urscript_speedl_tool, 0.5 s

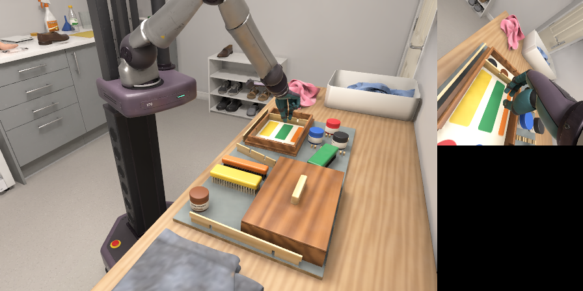R 263 482 1027, 21 98 -7, 53 -5 85, 13, tips 15 33 124, 24 61 126, 6 61 126, -10 40 66, -22 40 59. Base. Camera 1359, 0 51 86, 100 0 0

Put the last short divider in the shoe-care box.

speedl(in_tool([0.008, -0.229, -0.015, 0.04, -0.13, 0.19]), a=5)
rq_move(219)
set_thumb([0.000, 0.000, 0.000])
set_index([0.000, 0.000, 0.000])
set_middle([0.000, 0.000, 0.000])
set_ring([0.000, 0.000, 0.000])
set_little([0.000, 0.000, 0.000])
set_base([0.000, 0.000, 0.000])
